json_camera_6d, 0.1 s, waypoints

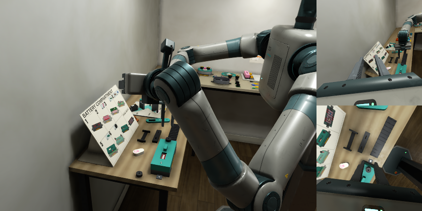R 47 93 1165, -5 90 42, 100 1 8, 37. L -81 -59 669, -45 -7 89, 89 0 45, 43. Camera 1556, 4 -90 -42
{"right": {"position": [0.047, 0.093, 1.165], "rotation": [-0.067, -0.425, 0.903, 0.997, 0.015, 0.080], "gripper": 0.037}, "left": {"position": [-0.081, -0.059, 0.669], "rotation": [0.037, -0.997, -0.063, 0.892, 0.004, 0.451], "gripper": 0.043}}

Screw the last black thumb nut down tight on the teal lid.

{"right": {"position": [0.040, 0.061, 1.202], "rotation": [-0.064, -0.426, 0.902, 0.997, 0.013, 0.077], "gripper": 0.037}, "left": {"position": [-0.080, -0.027, 0.706], "rotation": [0.003, -0.998, 0.061, 0.910, 0.028, 0.413], "gripper": 0.038}}
